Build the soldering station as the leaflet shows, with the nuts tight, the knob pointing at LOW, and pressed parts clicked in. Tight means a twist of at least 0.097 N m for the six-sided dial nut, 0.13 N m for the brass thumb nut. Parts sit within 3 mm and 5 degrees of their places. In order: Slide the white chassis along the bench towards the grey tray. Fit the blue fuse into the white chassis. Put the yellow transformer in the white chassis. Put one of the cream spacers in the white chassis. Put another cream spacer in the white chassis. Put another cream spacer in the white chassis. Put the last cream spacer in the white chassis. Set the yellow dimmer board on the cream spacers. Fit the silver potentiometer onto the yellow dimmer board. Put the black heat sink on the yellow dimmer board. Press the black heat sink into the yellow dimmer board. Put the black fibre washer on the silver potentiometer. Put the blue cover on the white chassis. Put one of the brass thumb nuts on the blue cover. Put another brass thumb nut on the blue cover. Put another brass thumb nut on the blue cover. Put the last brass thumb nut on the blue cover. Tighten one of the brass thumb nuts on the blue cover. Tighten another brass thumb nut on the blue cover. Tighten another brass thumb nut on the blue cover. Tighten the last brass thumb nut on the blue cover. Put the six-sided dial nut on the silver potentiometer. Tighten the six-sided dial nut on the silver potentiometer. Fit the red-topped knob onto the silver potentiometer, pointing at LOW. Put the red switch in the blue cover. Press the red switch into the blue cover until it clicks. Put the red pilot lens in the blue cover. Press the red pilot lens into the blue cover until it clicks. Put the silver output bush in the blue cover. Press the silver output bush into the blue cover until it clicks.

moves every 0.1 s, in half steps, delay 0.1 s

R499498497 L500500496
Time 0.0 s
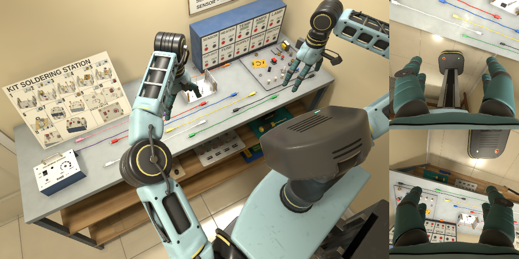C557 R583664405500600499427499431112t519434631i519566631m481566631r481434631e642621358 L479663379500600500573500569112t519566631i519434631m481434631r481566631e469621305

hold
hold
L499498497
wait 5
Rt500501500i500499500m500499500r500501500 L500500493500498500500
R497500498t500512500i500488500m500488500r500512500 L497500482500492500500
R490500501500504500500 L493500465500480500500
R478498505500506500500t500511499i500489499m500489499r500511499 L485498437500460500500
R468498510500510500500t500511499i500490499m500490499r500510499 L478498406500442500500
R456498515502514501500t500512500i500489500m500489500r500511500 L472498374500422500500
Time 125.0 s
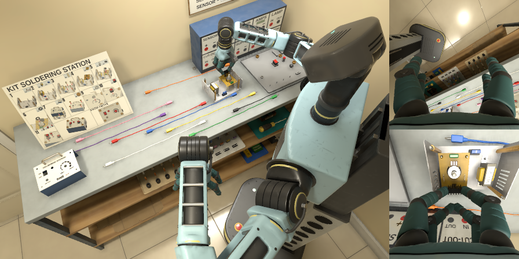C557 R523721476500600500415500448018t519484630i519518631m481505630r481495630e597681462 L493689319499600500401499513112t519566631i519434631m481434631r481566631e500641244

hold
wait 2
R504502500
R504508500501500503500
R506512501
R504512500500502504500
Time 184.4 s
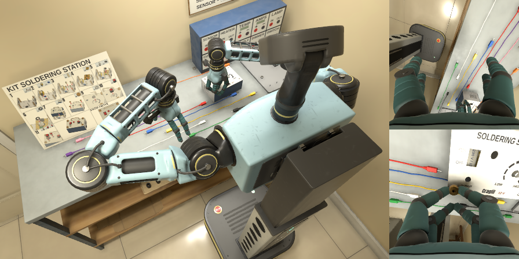C557 R514721441505600493582500557011t518486630i519514631m481505630r481494630e588676441 L469689375499600500428500569112t519566631i519434631m481434631r481566631e430641310

hold
hold
R501500498
hold
hold
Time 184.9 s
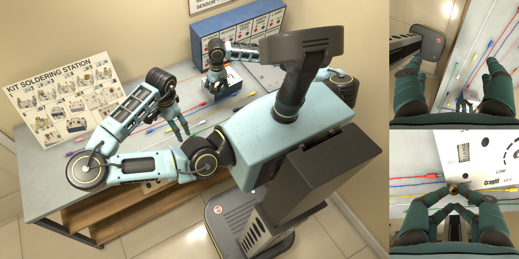C557 R514721441503600492593500538011t518486630i519514631m481505630r481494630e588677440 L469689375499600500428500569112t519566631i519434631m481434631r481566631e430641310

Rt500503499i500493497m500494497r500506497
Rt500501500i500500499m500499500r500499500
Rt500498500i500502500m500502500r500498500
Rt500496500i500504500m500504500r500496500
Rt500493500i500506500m500512500r500490500
Rr500490500
Rt500499500i500502500m500509500r500492500
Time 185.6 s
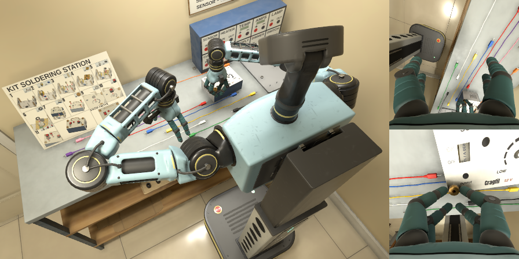C557 R513721441503600492592500538022t518480630i519519631m481513631r481487631e587678440 L469689375500600500428500569112t519566631i519434631m481434631r481566631e430641310

hold
R503492499
R503480499r500499500
R506468501499498502500
R515460507497494501500
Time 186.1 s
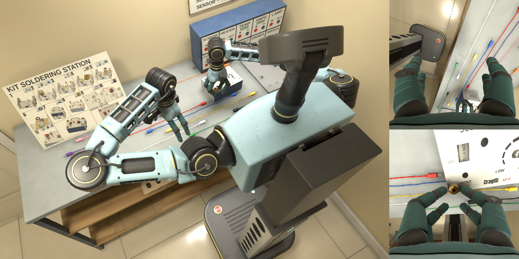C557 R514720441503600492592500538023t518480630i519520631m481519631r481481631e587677440 L469689375500600500428500569112t519566631i519434631m481434631r481566631e431641310

R532464517497486498500t500499500i500501500m500502500r500498500
R552476530493476496500e535472515
R576488545492464495500e557464519
R597494556488454493500e570452520
R616498567487444490500e579450516
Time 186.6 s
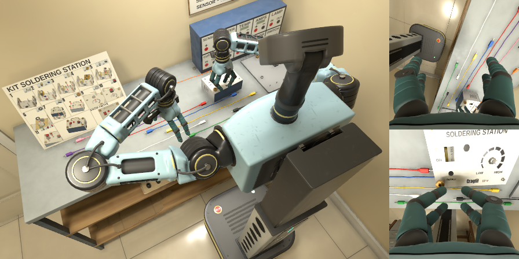C557 R522715446506599489586500551025t518479630i519521631m481521631r481479631e592673442 L469689375500600500428500569112t519566631i519434631m481434631r481566631e431641310

R633498578486436489500e580450512
R646498586486430484500e581450506
R657498593487424483500e580450500
R663498597488420481500e576458495
R670498601489416479500e571466492
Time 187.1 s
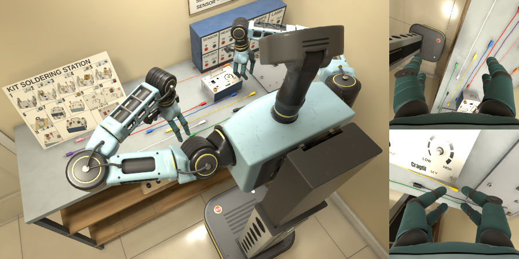C557 R549715462521597487554500584025t518479630i519521631m481521631r481479631e609663445 L469689375500600500428500569112t519566631i519434631m481434631r481566631e431641310

R673498601491416476500
R675498602495414474500
R672500598498416473500
R667498595500418474500
R659500589504422474500
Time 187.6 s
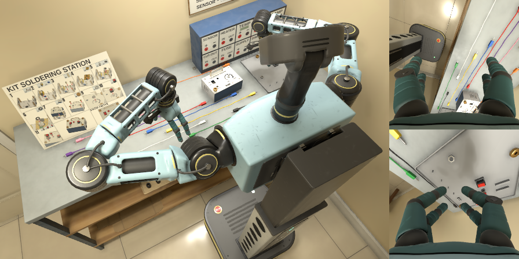C557 R583715483539592500500500600025t518479630i519521631m481521631r481479631e624658442 L469689375500600500428500569112t519566631i519434631m481434631r481566631e430641310

R650498584505426477500e577488463
R636504577508432479500
R620512568509440482500
R598532554507450485500
R577558543507460488500
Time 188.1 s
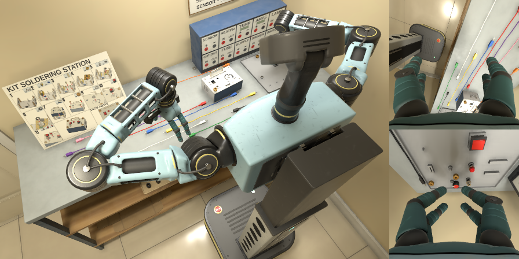C557 R611716499546586523455501589025t518479630i519521631m481521631r481479631e639657435 L469689375499600500428499569112t519566631i519434631m481434631r481566631e431641310

R555574529505472492500
R532574517
R515558507504492498500
R503536502
R500516500
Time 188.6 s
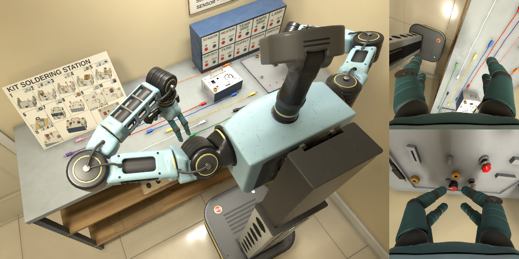C557 R620729504546583531442501582025t518479630i519521631m481521631r481479631e643660432 L469689375499600500428499569112t519566631i519434631m481434631r481566631e431641310

hold
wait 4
R499498497
R498498496
hold
hold
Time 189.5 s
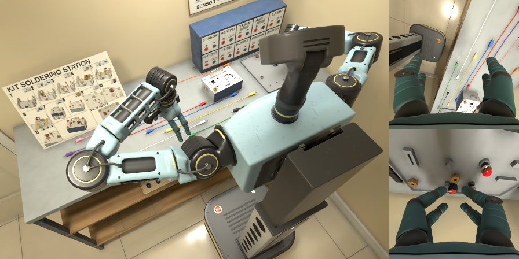C557 R620730504546583532442500581025t518479630i519521631m481521631r481479631e643661432 L469689375499600500428499569112t519566631i519434631m481434631r481566631e430641310

hold
R500496500
hold
R498496499
hold
R496504500
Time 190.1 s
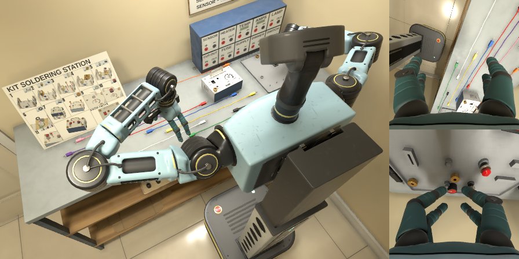C557 R620730504546583532442500581025t518479630i519521631m481521631r481479631e643661432 L469689375499600500428499569112t519566631i519434631m481434631r481566631e430641310

R497516501
R497528501
R500536500
R500528500
R499516497500498500500
